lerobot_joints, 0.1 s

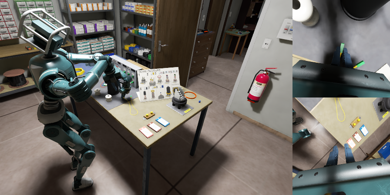R joints 131 64 -110 126 -81 83 -21, 402 -245 321, 32 3 -95, 94 -16 31, 20. L joints 87 -2 -128 50 -70 78 166, 520 81 27, -16 28 -95, 88 48 0, 8. Torso joints 420. Base. Camera 178 -1202 884, 35 76 -55, 92 -39 3
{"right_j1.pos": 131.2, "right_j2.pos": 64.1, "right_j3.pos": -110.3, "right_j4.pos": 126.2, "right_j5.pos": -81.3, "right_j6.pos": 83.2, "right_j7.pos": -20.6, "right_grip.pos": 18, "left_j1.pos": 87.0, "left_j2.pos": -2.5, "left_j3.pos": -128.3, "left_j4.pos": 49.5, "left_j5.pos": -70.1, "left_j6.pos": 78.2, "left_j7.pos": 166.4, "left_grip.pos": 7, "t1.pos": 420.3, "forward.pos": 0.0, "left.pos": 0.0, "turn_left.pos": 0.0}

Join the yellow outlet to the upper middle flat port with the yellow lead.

{"right_j1.pos": 125.3, "right_j2.pos": 59.0, "right_j3.pos": -110.8, "right_j4.pos": 123.6, "right_j5.pos": -82.9, "right_j6.pos": 76.2, "right_j7.pos": -16.8, "right_grip.pos": 18, "left_j1.pos": 92.0, "left_j2.pos": 0.9, "left_j3.pos": -127.8, "left_j4.pos": 61.6, "left_j5.pos": -72.3, "left_j6.pos": 75.6, "left_j7.pos": 164.2, "left_grip.pos": 0, "t1.pos": 420.3, "forward.pos": 0.0, "left.pos": 0.3, "turn_left.pos": 0.0}
